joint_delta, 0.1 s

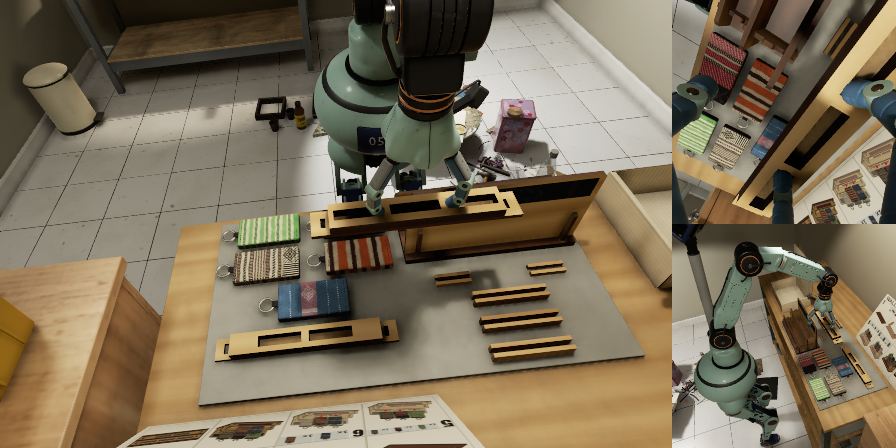R joints 4 19 97 -1 64 -3, 457 -36 208, -11 -1 -99, 99 -1 -11, 101, tips 0 -63 147, 48 27 146, -50 27 146. Torso joints 285. Base. Camera 845 -143 612, -65 -1 -76, 9 99 -8

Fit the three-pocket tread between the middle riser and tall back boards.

R446443554503507553485t500500500i482497499m516498499 B500500500
